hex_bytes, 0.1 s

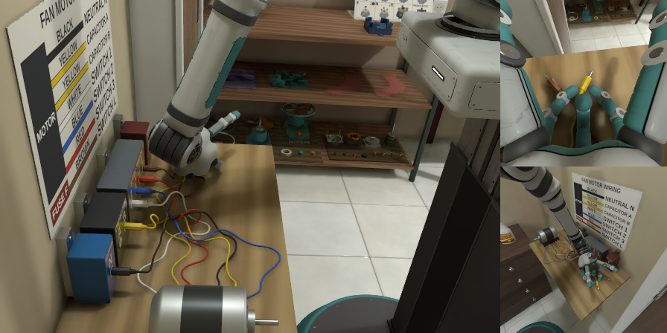R -75 539 889, 10 58 81, 53 66 -53, 89, tips 0 -119 127, 112 -36 129, 10 15 147, 12 -17 93, -18 -5 147. Base. Camera 556, 4 53 85, 100 -7 0

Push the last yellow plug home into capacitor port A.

8067F680A7BB8308536C5800800800800800800800800800800800800800800800800800800
